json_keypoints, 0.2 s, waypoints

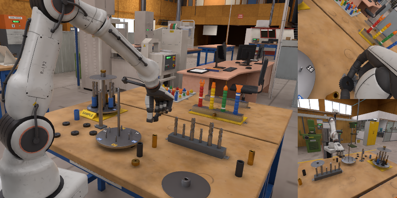R 604 -203 130, -2 -1 -100, 99 -12 -2, 19, tips 24 38 154, 24 93 156, 9 64 89, -14 60 80, -31 60 72. Base. Camera -402 -498 539, 91 30 -28, 32 -95 3
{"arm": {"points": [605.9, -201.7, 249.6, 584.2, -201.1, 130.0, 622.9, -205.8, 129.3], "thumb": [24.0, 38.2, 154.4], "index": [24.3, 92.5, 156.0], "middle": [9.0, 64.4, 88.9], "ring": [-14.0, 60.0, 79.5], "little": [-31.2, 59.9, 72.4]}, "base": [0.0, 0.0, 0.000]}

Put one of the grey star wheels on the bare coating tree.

{"arm": {"points": [615.9, -153.5, 232.9, 603.4, -154.2, 113.0, 627.2, -151.7, 112.9], "thumb": [24.8, 49.6, 150.3], "index": [26.0, 81.7, 151.9], "middle": [9.1, 64.5, 88.8], "ring": [-14.2, 60.3, 79.1], "little": [-30.6, 59.8, 72.4]}, "base": [-0.1, 0.0, 0.000]}
